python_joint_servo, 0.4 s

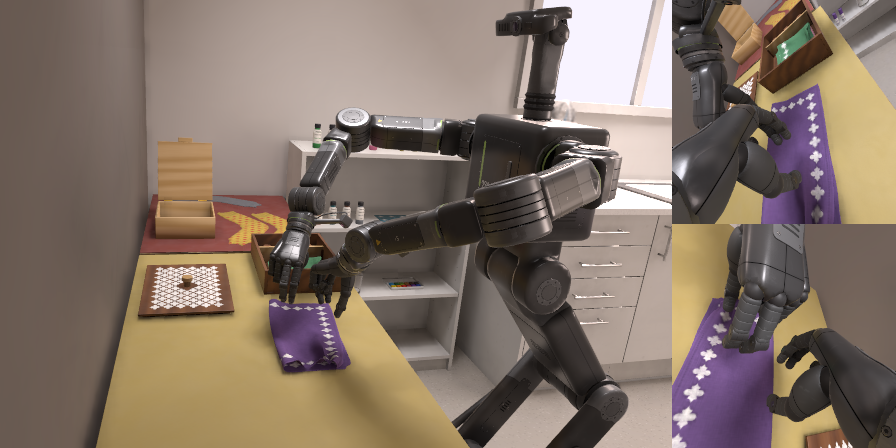R joints 92 25 -121 83 106 -18 -20, 531 -24 88, 11 6 -99, 40 91 10, 44, tips 15 17 124, 24 76 125, 6 76 125, -10 40 66, -21 39 59. L joints 88 36 -114 99 92 -23 -18, 454 42 87, 10 -8 -99, -25 96 -10, 44, tips 15 -17 124, 24 -76 125, 6 -76 125, -10 -40 66, -22 -39 59. Torso joints 342. Base. Camera 755 1088 587, -26 -92 -28, -96 25 7
right.servo_j([1.609, 0.439, -2.104, 1.455, 1.849, -0.314, -0.352])
right.gripper.move(0.044)
right.move_thumb(0.015, 0.017, 0.124)
right.move_index(0.024, 0.076, 0.125)
right.move_middle(0.006, 0.076, 0.125)
right.move_ring(-0.010, 0.040, 0.066)
right.move_little(-0.021, 0.039, 0.059)
left.servo_j([1.531, 0.629, -1.982, 1.732, 1.605, -0.403, -0.321])
left.gripper.move(0.044)
left.move_thumb(0.015, -0.017, 0.124)
left.move_index(0.024, -0.076, 0.125)
left.move_middle(0.006, -0.076, 0.125)
left.move_ring(-0.010, -0.040, 0.066)
left.move_little(-0.022, -0.039, 0.059)
torso.move(0.342)
base.move(0.000, 0.000, 0.000)

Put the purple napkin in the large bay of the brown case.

right.servo_j([1.386, 0.247, -1.772, 0.964, 2.122, -0.825, -1.029])
right.move_thumb(0.015, 0.018, 0.124)
right.move_little(-0.021, 0.040, 0.058)
left.servo_j([1.390, 0.468, -1.791, 1.466, 1.924, -0.752, -0.870])
left.move_little(-0.021, -0.040, 0.059)
